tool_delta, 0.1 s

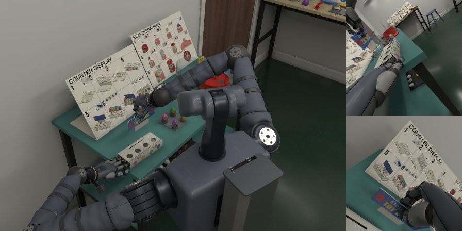R -126 974 1182, -4 98 20, -74 -17 66, 0, tips 15 42 124, 23 54 125, 7 53 125, -10 42 56, -22 41 51. L -231 1151 960, 18 97 19, -60 26 -76, 29, tips 55 -104 74, 26 -142 99, 4 -153 102, -17 -145 98, -40 -123 85. Base. Camera 1914, 1 64 77, 100 -1 0

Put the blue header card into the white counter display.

R541472496496497502500t502521491i499490496m499489494r500500500l501499501 L501502504498501500497t500500500i500499498m501506506r500501501l500499499 B500500500
